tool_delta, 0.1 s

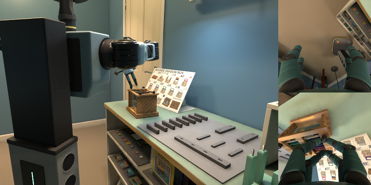R -34 204 1183, 37 93 4, -13 1 99, 12, tips 19 -15 130, 19 13 131, -19 8 131, -19 -5 131. L -560 71 1184, 0 100 0, 94 0 -34, 112, tips 19 66 131, 19 -66 131, -19 -66 131, -19 66 131. Base. Camera 1203, 0 21 98, 100 -2 0

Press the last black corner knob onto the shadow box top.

R502500504500501500488t500504499i500495498m500494498r500507497 B500500500
